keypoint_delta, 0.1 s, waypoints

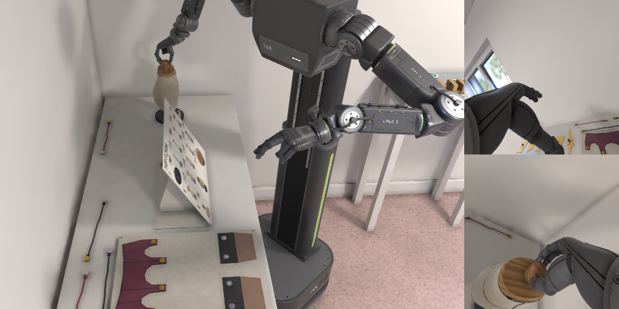R -251 847 1749, 0 100 -2, -96 0 27, 26, tips 13 20 104, 20 58 105, 4 59 105, -8 34 48, -18 34 44. L 119 661 865, -60 79 -11, 67 57 47, 81, tips 13 10 103, 20 -89 104, 5 -89 105, -8 -33 56, -18 -33 50. Base. Camera 1124, 2 60 80, 100 -4 0

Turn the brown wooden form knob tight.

R505503500473500489530500518t503521493i498490498m500489496r499501499l500500500 L500500500501500500501500500t500500500i500500500m500500500r500500499l500500500
